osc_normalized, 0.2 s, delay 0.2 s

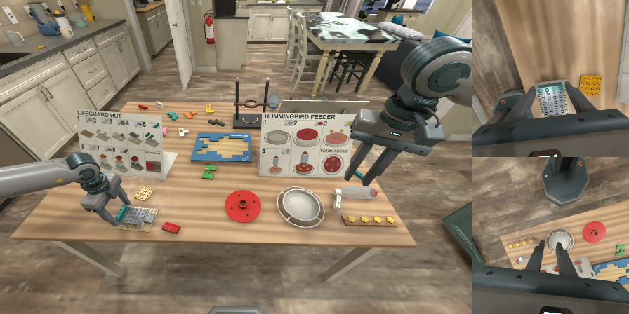R 427 -301 348, 0 0 -100, 42 91 0, 30. L 494 445 49, 0 0 -100, 100 -10 0, 78. Base. Head 0 45. Camera 136 1 709, 71 0 -71, 0 -100 0

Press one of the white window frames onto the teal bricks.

[0.111, -0.113, -0.181, 0.000, 0.000, 0.000, 0.53, -0.011, -0.015, 0.243, -0.001, 0.000, -0.014, -0.15, 0.000, 0.000, 0.000, 0.000, 0.000]
